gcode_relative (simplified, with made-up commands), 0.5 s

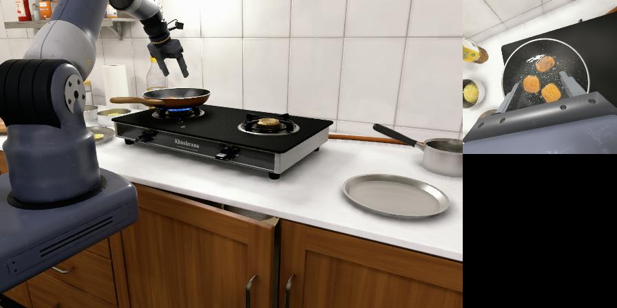R 695 316 1102, 47 3 -88, 7 -100 0, 79. Base. Camera -238 -602 1242, 76 56 -33, 58 -81 -1

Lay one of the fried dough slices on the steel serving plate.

G91 G1 X52.1 Y-11.4 Z-46.1 A-0.5 B7.1 C-0.1 S70.0
